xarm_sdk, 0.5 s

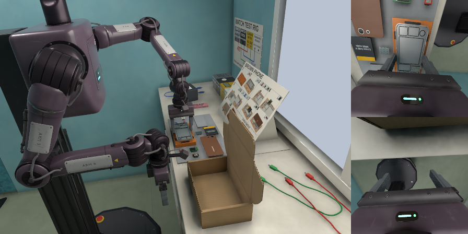R 292 -185 753, 0 0 -100, 0 -100 0, 110. L 427 123 806, 0 0 -100, -100 4 0, 71. Base. Camera 276 -855 1395, 11 88 -47, 98 -17 -8
right.set_servo_cartesian([292.1, -185.1, 753.1, 179.9, 0.1, 0.0])
right.set_gripper_position(850)
left.set_servo_cartesian([426.7, 122.5, 806.3, 179.8, 0.2, -92.2])
left.set_gripper_position(546)
base.move(0.0, 0.0, 0.0)

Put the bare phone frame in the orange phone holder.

right.set_servo_cartesian([291.9, -184.9, 753.2, 179.9, 0.1, 0.0])
left.set_servo_cartesian([427.0, 123.9, 804.9, 179.7, 0.1, -92.2])
left.set_gripper_position(526)
base.move(-0.1, 0.1, 0.0)
